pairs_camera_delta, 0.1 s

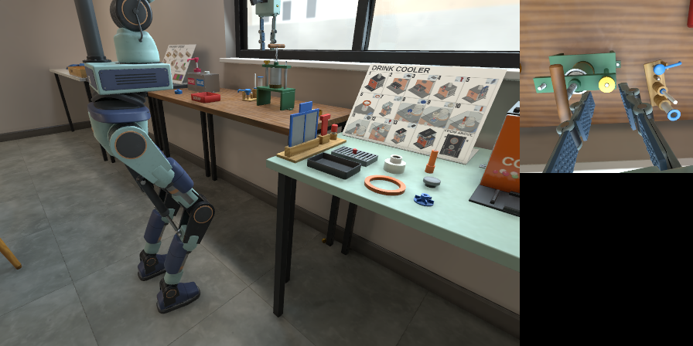R 35 -589 1229, 0 90 43, -83 -24 51, 40. Base. Camera 1036, 0 -91 -42

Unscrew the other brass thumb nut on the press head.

position x=+0 y=+7 z=+3 rotation rx=-0.2 ry=+8.1 rz=+3.8
